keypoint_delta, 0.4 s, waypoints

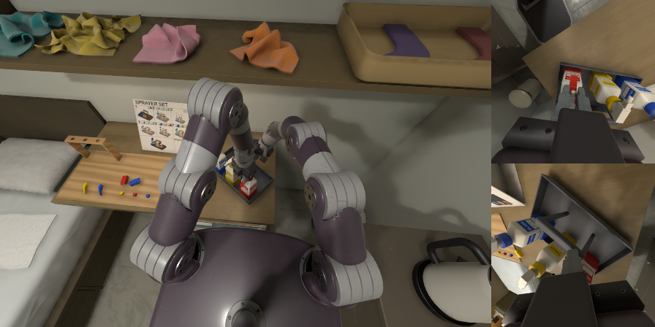R 36 759 532, -40 92 3, 92 40 2, 0. L -7 713 397, -2 100 -2, -71 0 70, 15. Base. Camera 919, 0 83 55, 100 0 0

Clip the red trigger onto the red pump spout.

R501513499494497499502501499 L506502508515500493493500515 B500500500
